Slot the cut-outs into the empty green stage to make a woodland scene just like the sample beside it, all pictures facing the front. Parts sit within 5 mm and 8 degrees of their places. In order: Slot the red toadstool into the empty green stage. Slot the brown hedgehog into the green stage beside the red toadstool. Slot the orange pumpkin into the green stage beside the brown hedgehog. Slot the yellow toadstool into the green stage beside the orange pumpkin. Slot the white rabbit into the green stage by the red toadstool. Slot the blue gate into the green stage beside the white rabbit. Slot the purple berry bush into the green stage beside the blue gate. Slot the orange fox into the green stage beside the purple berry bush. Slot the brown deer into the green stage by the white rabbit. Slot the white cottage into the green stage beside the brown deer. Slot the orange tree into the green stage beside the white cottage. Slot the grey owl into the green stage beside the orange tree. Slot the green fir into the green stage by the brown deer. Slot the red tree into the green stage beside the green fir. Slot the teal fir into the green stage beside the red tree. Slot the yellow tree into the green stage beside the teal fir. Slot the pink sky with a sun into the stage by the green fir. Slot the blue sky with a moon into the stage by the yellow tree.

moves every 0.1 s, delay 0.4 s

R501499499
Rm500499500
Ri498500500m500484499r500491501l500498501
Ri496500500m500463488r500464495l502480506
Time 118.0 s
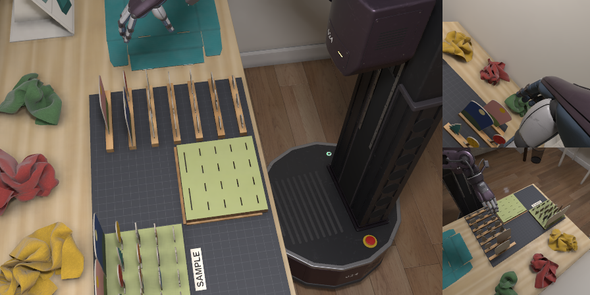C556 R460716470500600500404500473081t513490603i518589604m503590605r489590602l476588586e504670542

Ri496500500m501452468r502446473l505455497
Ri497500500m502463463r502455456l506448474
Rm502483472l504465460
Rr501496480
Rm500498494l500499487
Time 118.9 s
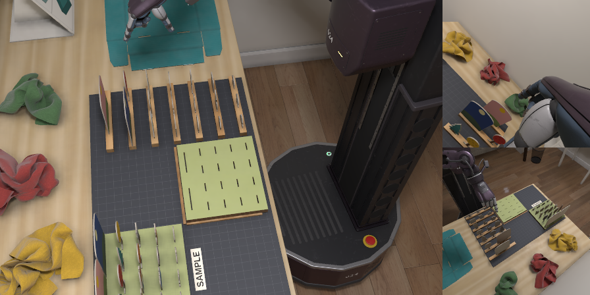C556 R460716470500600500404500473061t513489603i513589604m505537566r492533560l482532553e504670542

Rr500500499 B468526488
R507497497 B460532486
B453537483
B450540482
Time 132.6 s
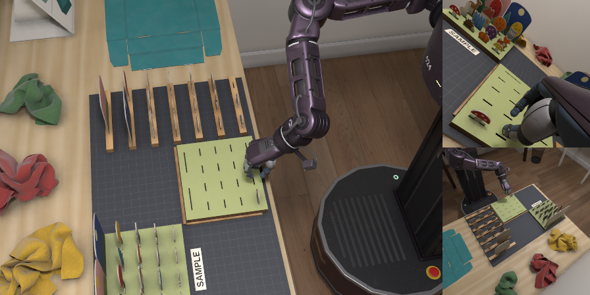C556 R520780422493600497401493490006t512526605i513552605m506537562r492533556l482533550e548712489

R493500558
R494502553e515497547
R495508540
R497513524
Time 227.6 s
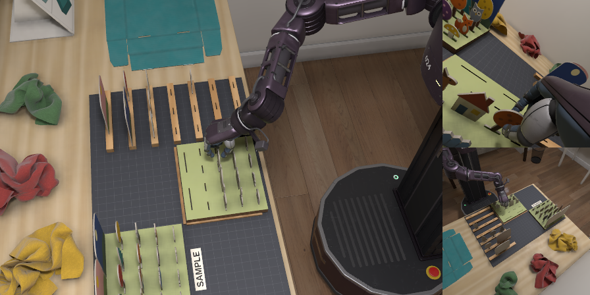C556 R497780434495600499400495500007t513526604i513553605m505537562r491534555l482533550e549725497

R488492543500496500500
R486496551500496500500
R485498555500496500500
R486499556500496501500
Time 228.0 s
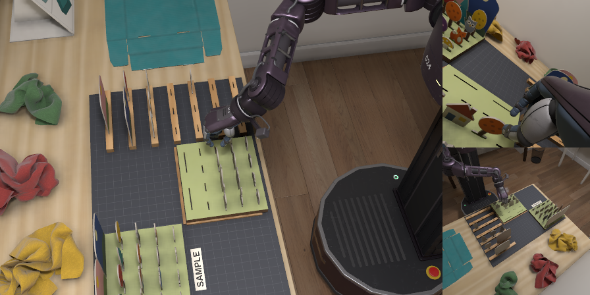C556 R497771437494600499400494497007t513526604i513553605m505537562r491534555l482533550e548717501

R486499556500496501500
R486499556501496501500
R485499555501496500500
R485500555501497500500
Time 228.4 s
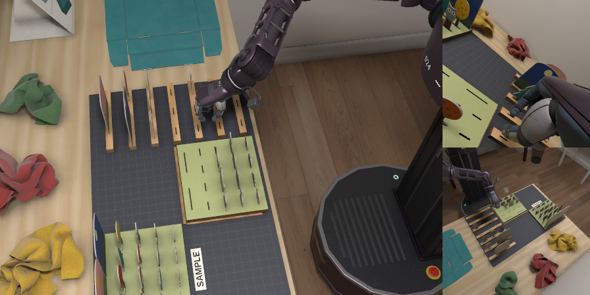C556 R491769455494600499401494492007t513526604i513553605m505537562r491534555l482533550e550714517

R486501552500498501500
R488503546e511499520
R491508534
R495512520
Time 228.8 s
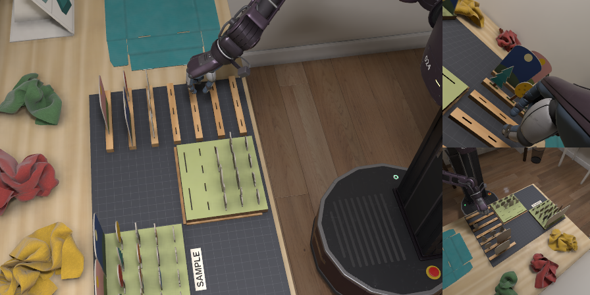C556 R485768477493600499401493486007t513526604i513553605m505537562r491534555l482533550e555715532

R499511508
hold
R501500500
hold
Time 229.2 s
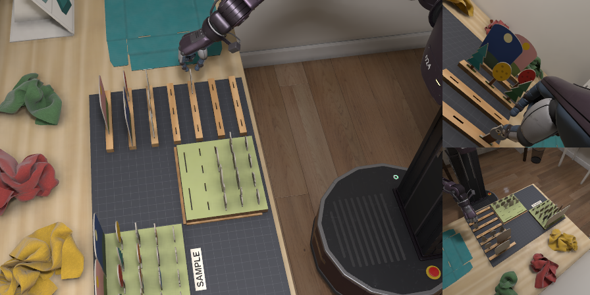C556 R480770495492600499402492485007t513526604i513553605m505537562r491534555l482533550e559715540

hold
R501509499
R501518499
R501522499
R501519499
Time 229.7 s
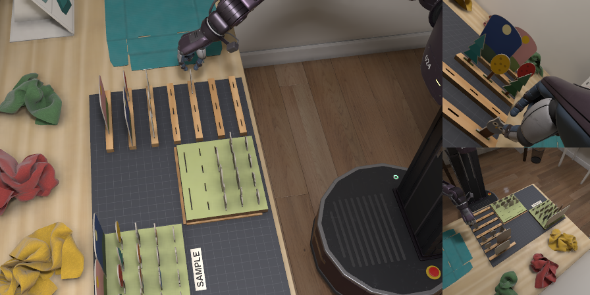C556 R479773497492600499402492485007t513526604i513553605m505537562r491534555l482533550e559716540

R501511499
hold
hold
Rt500505500i500495500
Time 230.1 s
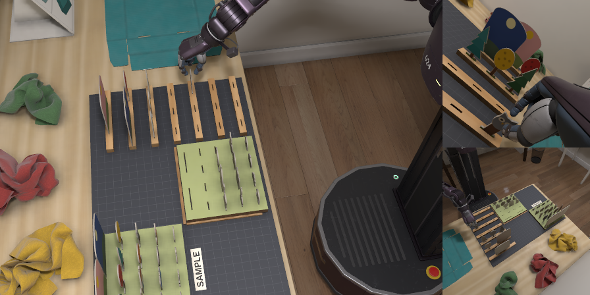C556 R479778497492600499401492485007t513526604i513553605m505537562r491534555l482533550e559719539

hold
Ri500494500
Rt500505500i501494500
Rt500504500i501494500
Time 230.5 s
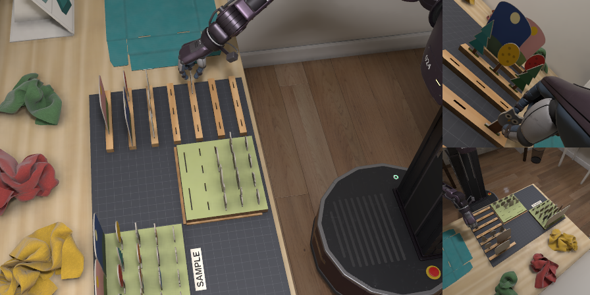C556 R479781497492600499402492485007t513526604i513552605m505537562r491534555l482533550e559721539

Rt500504500
R501498499t500501500
R501490499t500505498i501494498m500500499r500500499l500500499
R501480499m500500497r500500497l501500498
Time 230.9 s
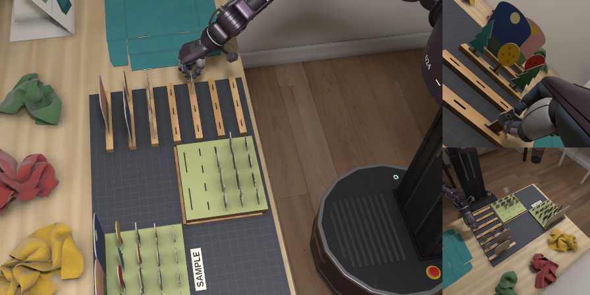C556 R479781497492600499402492485000t513531605i514546606m505537562r491534555l482533550e559721539

R503475495500501500500t500506498i501493498
R505476488500503500500m500500497l501501498
R509482473500503500500m500500498r500501498e495490493
R512488460500503500500i501495498l500501499e491494485
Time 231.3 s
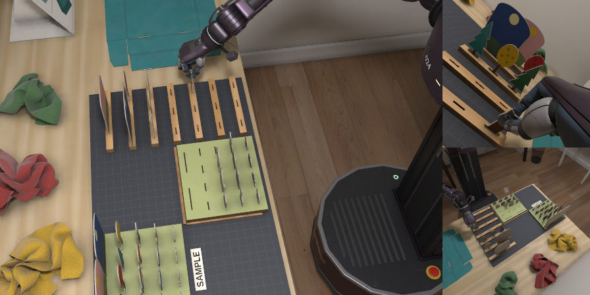C556 R479780497492600499401492485000t513532605i514544606m505537562r491534555l482533549e559720539

R515494450500503500500e487496477
R517496447500504500500
R518497445500503500500
R518497445500503500500
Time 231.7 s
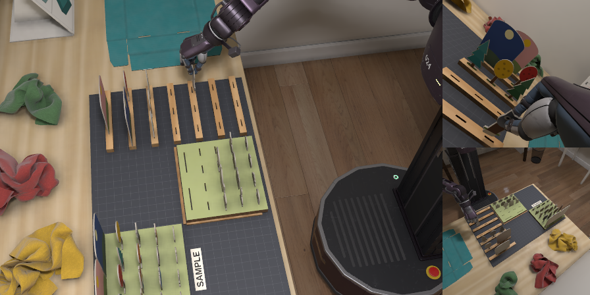C556 R481772491492600499401492488000t512532605i514543605m505537558r492534552l482534547e558716539

R518498444500503500500
R517498446500503500500t502507498i500497499m500500499l500500499e489501462
R516501452e490500462
R513505462
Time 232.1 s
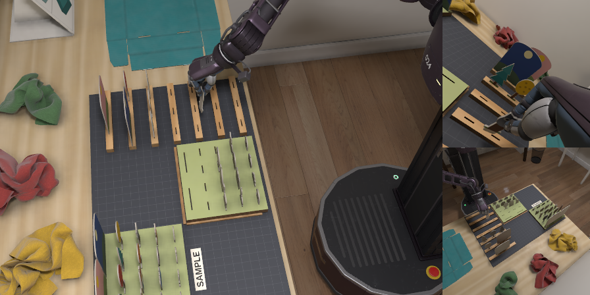C556 R488770471492600499401492492000t512531605i515542605m505537558r492535552l482534547e554716529

R509511476
R505515488
R502511496
R501505499500500500500
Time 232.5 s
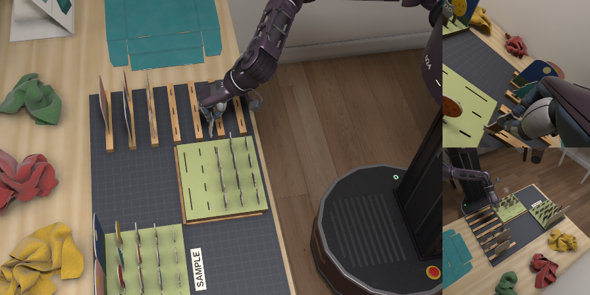C556 R494770451492600500400492495000t513531605i514542605m505537557r492535551l482534546e549716515

hold
hold
R501499499
hold
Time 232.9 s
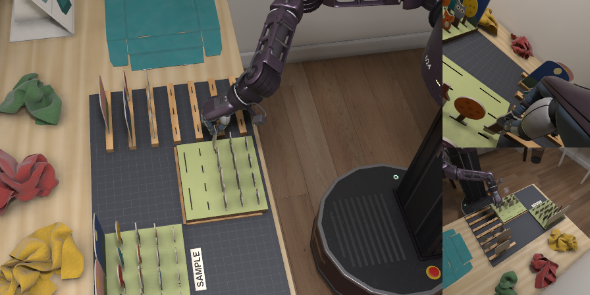C556 R495775447492600500400492495000t513531605i514542605m505537557r492535551l482534546e549719510

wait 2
R501501500500504497500
R501504500499507494500
R501505500
R501504500
R501504500
R501504500
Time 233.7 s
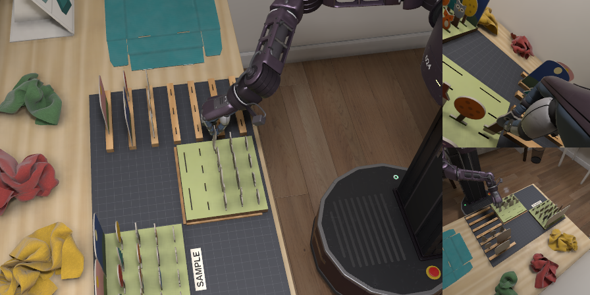C556 R495775447494600500400494497000t513531605i514542605m505537557r492535551l482534546e549720509

R501505499
R501504499
hold
hold
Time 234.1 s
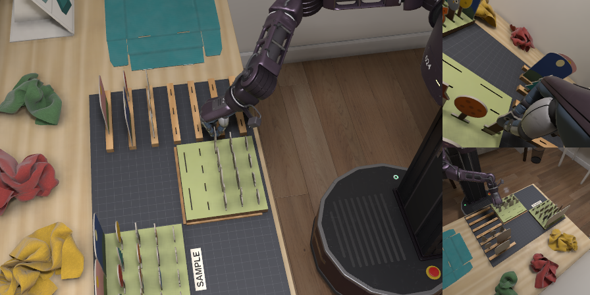C556 R495777447498600499400498502000t513531605i514542605m505537557r492535551l482534546e549721508

hold
R501500499
hold
R501505499
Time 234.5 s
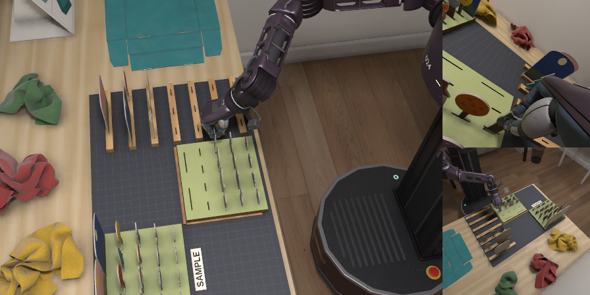C556 R495779447498600499400498502000t513531605i514542605m505537557r492535551l482534546e549722508

R502508499t501505498i500498499
R502507499t500502500i500499500
R501502499t500499500i500501500
Rt500497500i500503501
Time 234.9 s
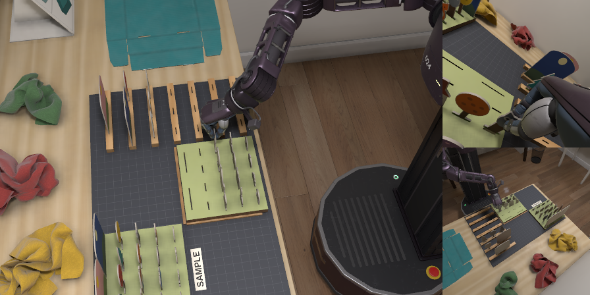C556 R495779447498600499400498502000t513531605i514542605m505537557r492535551l482534546e549722508

Rt500495500i499506501
Rt500492499i498514500m500500502r500500502l500500501
Rt500495499i498511499m500500504
Rt500499500i499507499m500500504
